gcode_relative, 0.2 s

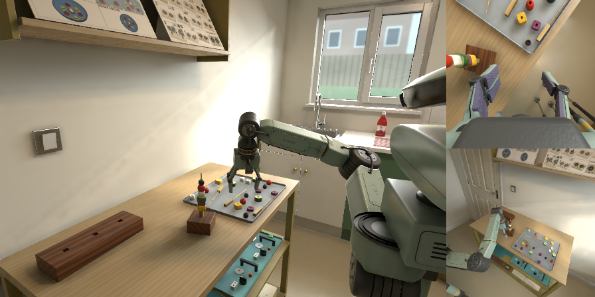R 606 -326 188, 11 -26 -96, -93 -38 0, 81. Base. Camera 387 541 574, 32 -91 -27, -94 -33 1

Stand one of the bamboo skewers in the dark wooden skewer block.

G91 G1 X17.7 Y-37.9 Z-24.3 A-2.5 B-0.7 C-0.9 S41.5
